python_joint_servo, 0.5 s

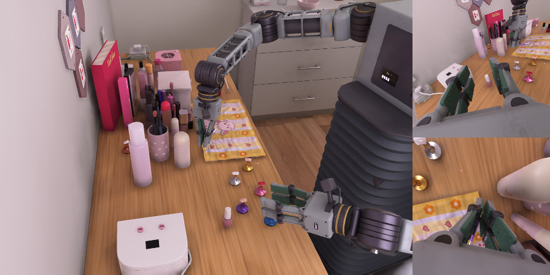R joints 73 50 -80 92 -100 77 -7, 631 -233 783, 12 13 -98, 75 -66 0, 6. L joints 7 30 -2 112 85 -55 132, 610 178 890, 56 -80 -23, -82 -57 0, 44. Torso joints 231. Camera 970 671 1520, -28 -75 -60, -94 35 1
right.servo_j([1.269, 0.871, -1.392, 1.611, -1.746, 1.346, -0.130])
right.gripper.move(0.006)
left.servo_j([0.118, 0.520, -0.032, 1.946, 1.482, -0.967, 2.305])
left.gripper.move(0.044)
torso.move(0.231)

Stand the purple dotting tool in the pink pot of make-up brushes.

right.servo_j([1.173, 1.128, -1.243, 1.771, -1.573, 1.039, -0.337])
right.gripper.move(0.003)
left.servo_j([0.122, 0.522, -0.030, 1.947, 1.485, -0.972, 2.317])
